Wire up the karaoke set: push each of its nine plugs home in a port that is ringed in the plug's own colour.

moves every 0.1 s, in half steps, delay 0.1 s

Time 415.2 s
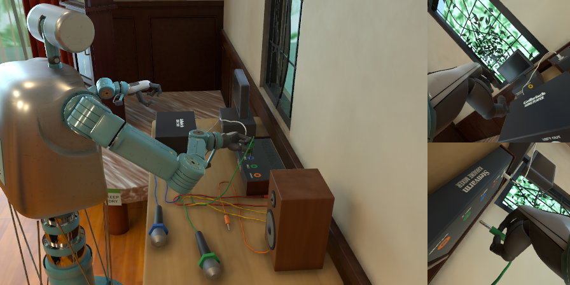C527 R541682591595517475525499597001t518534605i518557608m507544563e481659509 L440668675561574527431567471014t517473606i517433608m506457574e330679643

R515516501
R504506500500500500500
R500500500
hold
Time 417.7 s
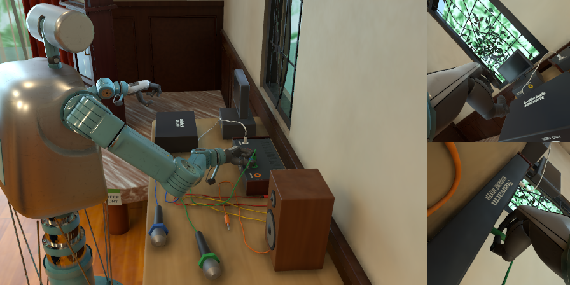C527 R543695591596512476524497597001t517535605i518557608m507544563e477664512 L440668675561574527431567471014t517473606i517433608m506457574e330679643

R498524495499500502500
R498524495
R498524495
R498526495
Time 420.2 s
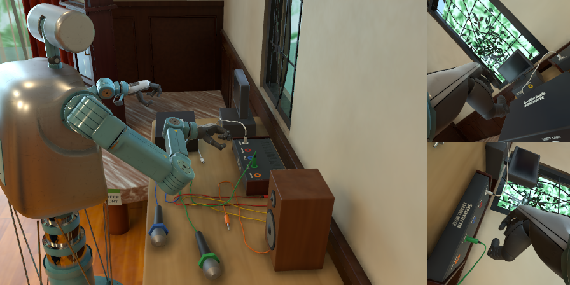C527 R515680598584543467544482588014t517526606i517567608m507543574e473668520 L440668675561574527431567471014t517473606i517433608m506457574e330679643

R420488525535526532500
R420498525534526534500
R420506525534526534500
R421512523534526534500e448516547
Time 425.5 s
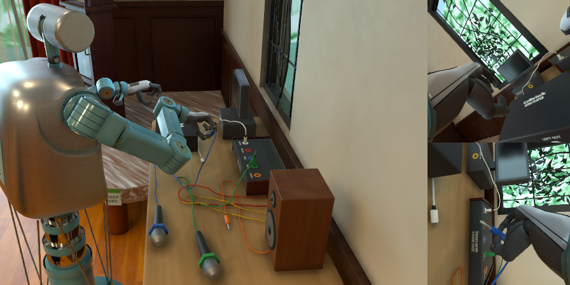C527 R504681613564570468563477574002t517535605i518557608m507545563e470662540 L440668675561574527431567471014t517473606i517433608m506457574e330679642

R583488486466474466500
R584494484466474466500
R585504482465472468500
R586510483465472468500
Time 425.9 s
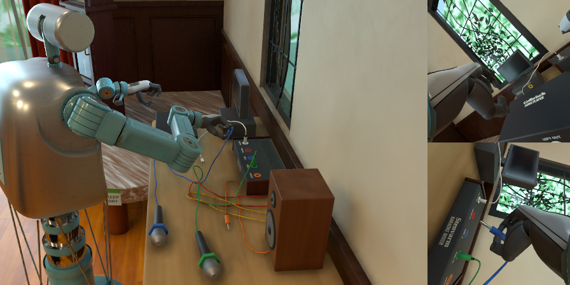C527 R524678609586540468540487591002t517535605i518557608m507545563e480655530 L440668675561574527431567471014t517473606i517433608m506457574e330679642

R581518485469476469500
R569524490474480472500
R553526495483486482500
R539526499
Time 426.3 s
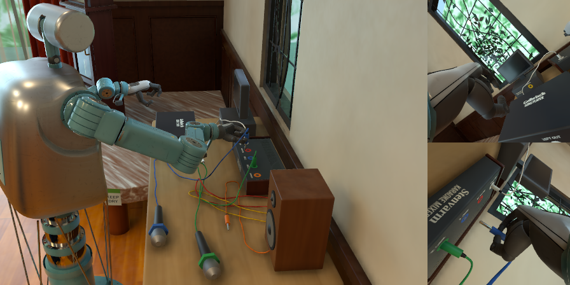C527 R538681607595518475526498597002t517535605i518557608m507545563e482653526 L440668675561574527431567471014t517473606i517433608m506457574e330679642

R525520500498498499500
hold
hold
hold
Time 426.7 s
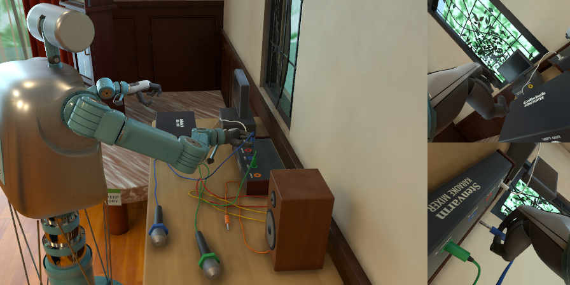C527 R542684607596516476524499597002t517535605i518557608m507545563e482653526 L440668675561574527431567471014t517473606i517433608m506457574e330679642

R498512499505500496500
R496522498509500491500
R496524500
R497516501
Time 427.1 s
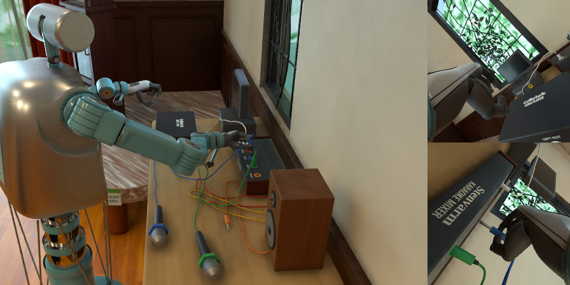C527 R542687607596513477524495597002t517535605i518557608m507545563e481655526 L440668675561574527431567471014t517473606i517433608m506457574e330679642

R500512500
R500512500
R500508500
hold
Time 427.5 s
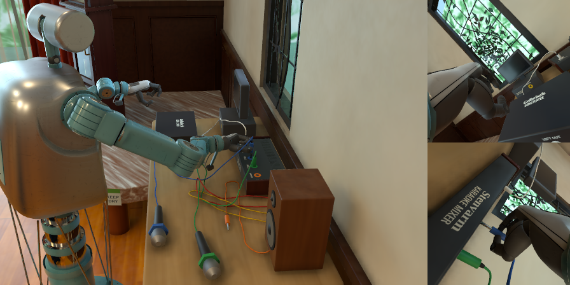C527 R542689607596513477524495597002t517535605i518557608m507545563e479657527 L440668675561574527431567471014t517473606i517433608m506457574e330679642

hold
R500510500e500500504
R500520500e498502508
R500520500
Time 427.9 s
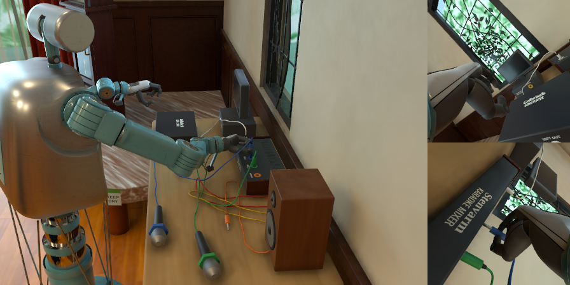C527 R542691607596513477524495597002t517535605i518557608m507545563e479657528 L440668675561574527431567471014t517473606i517433608m506457574e330679642

R499518497
R499520497
R499520497
R499518497
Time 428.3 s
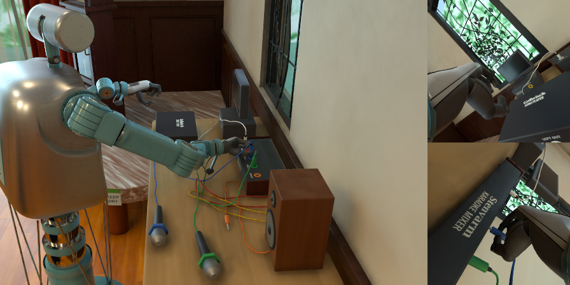C527 R542693607596513477524494597001t516535605i518558608m507545563e479658528 L440668675561574527431567471014t517473606i517433608m506457574e330679643

R497522496
R498526495
R498528495
R498532495
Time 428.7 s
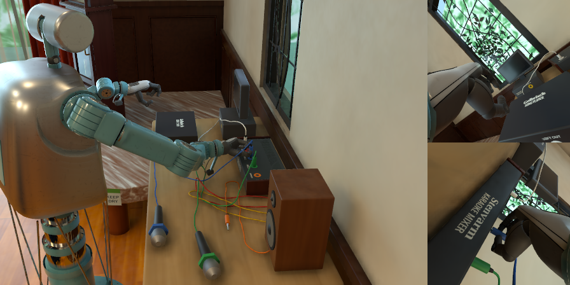C527 R542694607597513477524493597001t515535605i518558608m507545563e478658529 L440668675561574527432567471014t517473606i517433608m506457574e330679643

R498534495
R497538494
R498526495
R498524495
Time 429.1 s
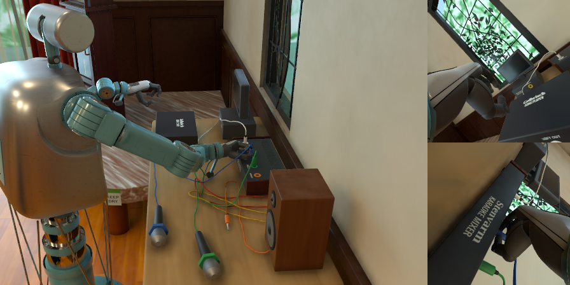C527 R542697607597513477524493597001t515536605i518558608m507545563e477659530 L440668675561574527431567471014t517473606i517433608m506457574e330679643

hold
hold
hold
R499516497t504514492i503483489 L518502487497502505500
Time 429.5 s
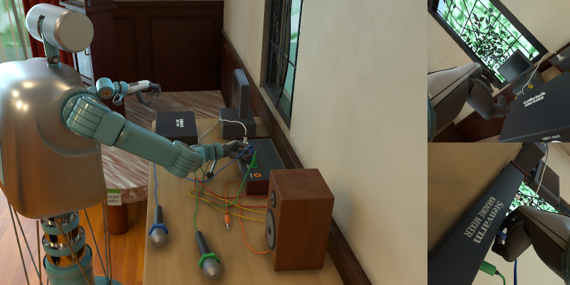C527 R542697607597513477524493597001t515536605i518558608m507545563e477659530 L440668675561574527432567471014t517473606i517433608m506457574e330679642

R498508499t502506497i502492496 L535504473493504512500
R500504500497500501500t500499500i499500500 L551510460490506518500t501498500i500503499
R502500501i499501500 L563516450489508521500i500502500
Rt499498500i499501500 L573524441487510525500i500502499
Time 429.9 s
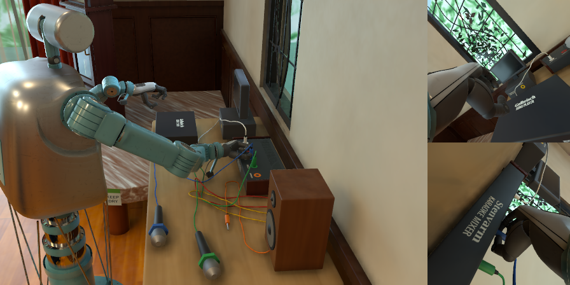C527 R542697607596513477524494597003t515534605i518560609m507545563e477659529 L447670669555581521425559470012t517472606i517434608m506457574e337680644

R499498502t500498500i500501499 L578530435485512528500i500500501
R489496503t500496500i500504499m500500501 L580534432484512530500i500500501
R477492506t501492501i499508499m500499505 L579538434484512530500i500500501
R463488510i499506500m500500506 L578542435485512528500i500500499
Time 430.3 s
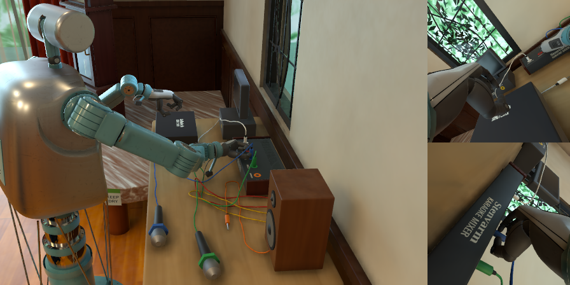C527 R540696607596513477524494597008t515531605i518563608m507545564e477659529 L463676655538592508412539471011t518471606i517434608m506457574e357679644

R450482512504500502500t502497501i500502500m500500506 L578546435485512528500i500500499e590470489
R446474512514498512500i500501500m500500505 L575554436485512528500e581456505
R447468510527494526500m500499505 L570562442485510528500e575448513
R450462509535492532500e516492466 L563574450485510528500e571456495
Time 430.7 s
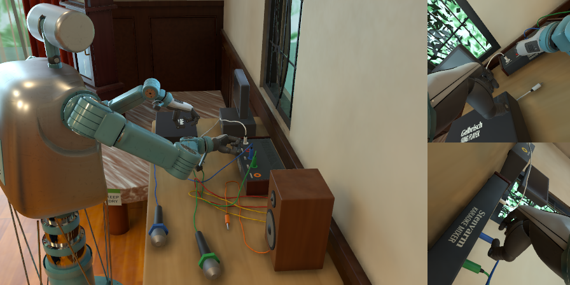C527 R530692610596520479523489597015t517526606i517567608m507544572e477660528 L478687641518598495404517476011t518471606i517434608m506457574e377672642

R452456508538492534500e516490466 L556580455484510525500
R458450507538492534500 L543576462490506515500
R461450501537492533500 L531570471
R465450490537492533500 L520558484
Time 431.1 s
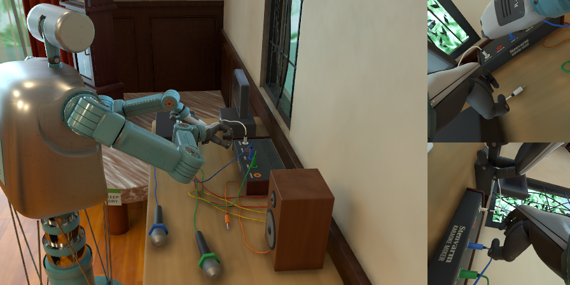C527 R520683612588547494523469592015t517526607i517568608m507544574e480658521 L488703632502599487402500481011t518471606i517434608m506457574e390665638

R468450478538492534500 L512544491
R475456462538492534500 L506524494
R482464449538492534500e509484416 L502508496500500500500
R491472441537492533500
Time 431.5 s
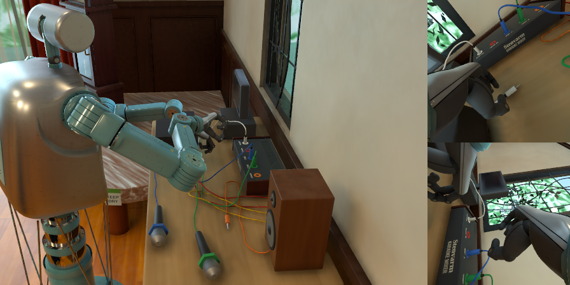C527 R513674605571568517528449581015t517526607i517568608m507544574e482656504 L490710630503599487402500481011t518471606i517434608m506457574e393666634

R497478437537492533500
R498484436538490534500
R500486436537492533500
R502488442531492531500
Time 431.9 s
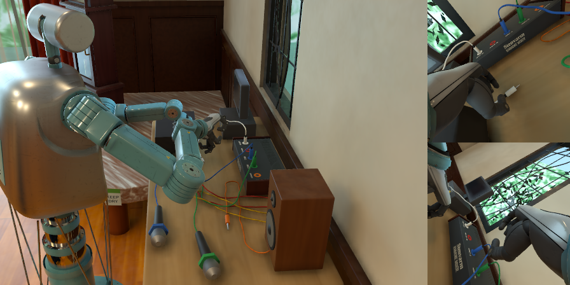C527 R511670593552575541538437568015t517526607i517568608m507544574e480652483 L490710630503599487402500481011t518471606i517434608m506457574e393666634

R502490451528494524500
R501492460520496518500
R499494468510498510500
R501496482
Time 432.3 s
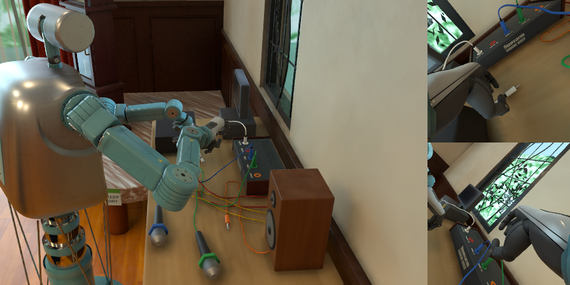C527 R511668585540574553544433560015t517526607i517568608m507544574e477647471 L490710630503599487402500481011t518471606i517434608m506457574e393666634

hold
R500500500500500500500
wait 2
Rt504502501i500503502m499500501
Rt525515503i499520508m499499515
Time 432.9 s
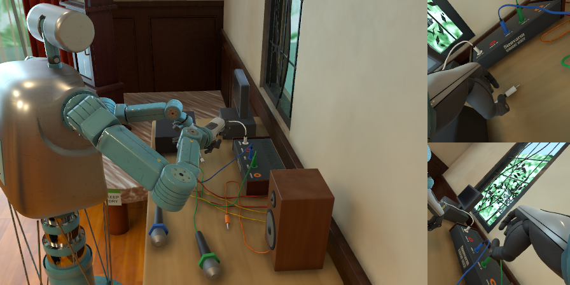C527 R511668584540574554545433559015t517526607i517568608m507544574e477646470 L490710630503599487402500481011t518471606i517434608m506457574e393666634

Rt543533496i501548506m497529545
Rt543549482i508563490m498581543
Rt522556469i508551480m499601512
Rt497549468i508523486m501574485
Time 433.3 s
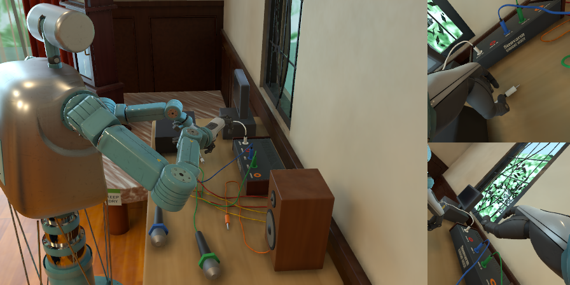C527 R511668584540574554545433559032t566565599i521627610m503597627e477646470 L490710630503599487402500481011t518471606i517434608m506457574e393666634

Rt487530480i504507494m501532482
Rt490511494i501498503m500507495
Rt496494507i495480517m499480512
Rt495479513i490449528m499432516
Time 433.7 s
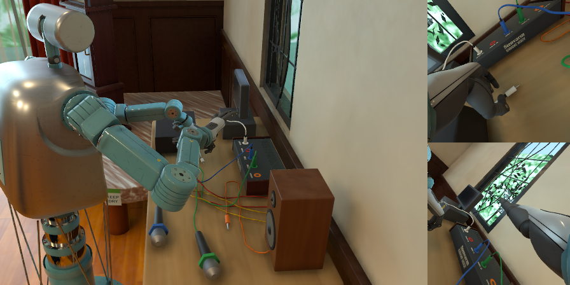C527 R511668584540574554545433559022t558602576i524634606m504642612e477646470 L490710630503599487402500481011t518471606i517434608m506457574e393666634

Rt485465512i492421520m501405482
Rt473457503i497433508m503425454
Rt472462495m502466455
Rt479475493i501488498m501493479
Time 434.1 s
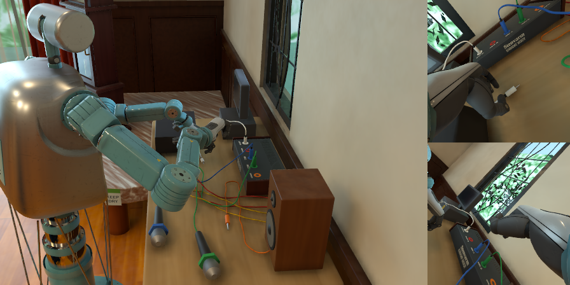C527 R511668584540574554545433559000t537563586i517558627m505546587e477646470 L490710630503599487402500481011t518471606i517434608m506457574e393666634

Rt490490496i500496499m500499493
Rt497497499i500498500
Rt498497499i500495499 L501504494500496500500
Ri500498499 L504514484500490500500
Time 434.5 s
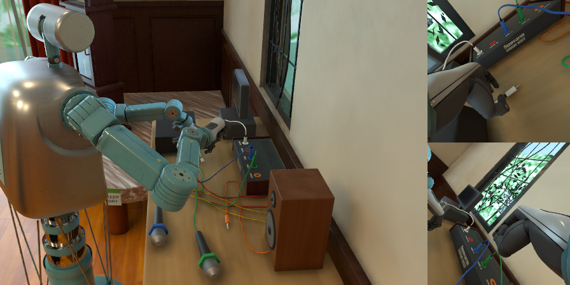C527 R511668584540574554545433560000t523546581i517551625m506543575e477646470 L490710629503599487402500480011t518471606i517434608m506457574e393666634

Ri500497499 L505524478500488500500
L506530481500490500500e504502493
Ri500498500 L502528488500494500500t500495500i501505500e503496504
Ri500499500 L500524496e501494507
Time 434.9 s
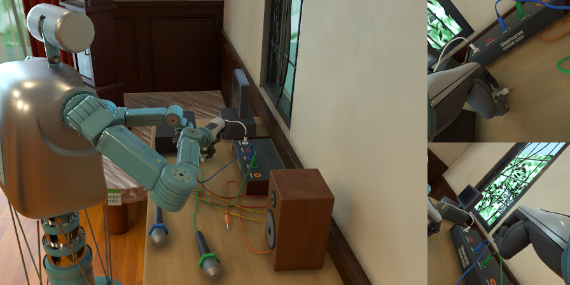C527 R511668584540574554545433560000t521544580i517548625m506543575e477646470 L491716626504599487404500473009t518470606i518435608m506457574e393667632

L501514498i500505500
Li500505500
Li500505500
Lt500499500i501505500
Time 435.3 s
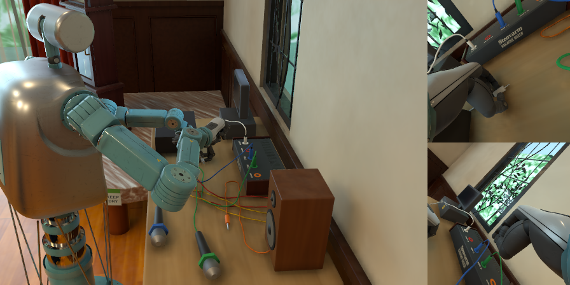C527 R511668584540574554545433559000t521544580i517547624m506543575e477646470 L492717625504599487404500473002t518466606i518441608m506457574e394666632

Lt500500499i500502499
Lt501494496i501506496m500500497
Lt501488494i502510494
Lt501488494i502510494m500500497
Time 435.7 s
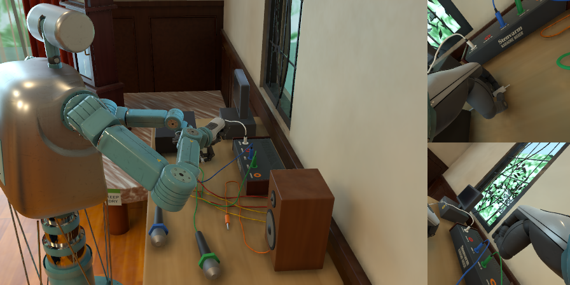C527 R511668584540574554545433559000t521544580i517548624m506543575e477646470 L491718625504599487404500473001t518466605i519443607m506457572e394666632

Lt501487494i502512494m500500497
R498500504 L500498500t502485493i503514493m500500497
R487500516498502504500 L499480502t502483491i502516491m500500497
R472502530497504505500 L499458502498498499500i502516489m500500497
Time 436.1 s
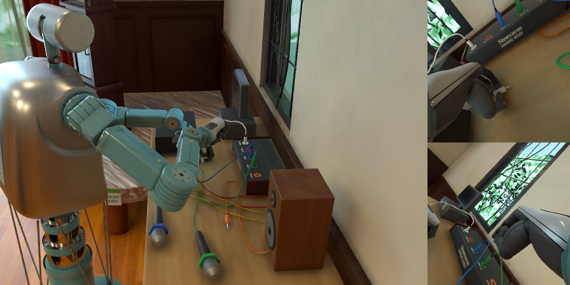C527 R511668584540575553545433559000t521544580i517548624m506543575e477646471 L491717625504599487404500473000t517464605i520444607m507457569e394666632

R457502550493506508500e514530558 L496434507497494501500t503481490i503517489m500500497
R445506564492508511500e515540581 L491420513494488503500m500500497
R435508574491510513500e512548604 L483408523488478505500
R427512581490510515500 L473406533483468507500i504518488m500499498
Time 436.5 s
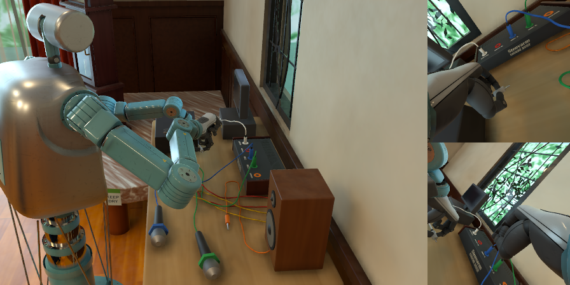C527 R501669595537579548552439560000t521544580i517548624m506543575e479652482 L490703627504599484406498467000t517464606i519444608m507457565e393664635

R423512583489510517500 L458412548482464508500
R426514583489510517500 L448424563482462508500
R426516583490510515500e475530630 L438444573481462510500e468490546
R428518584490512515500e467520628 L430462578481462510500e457486559
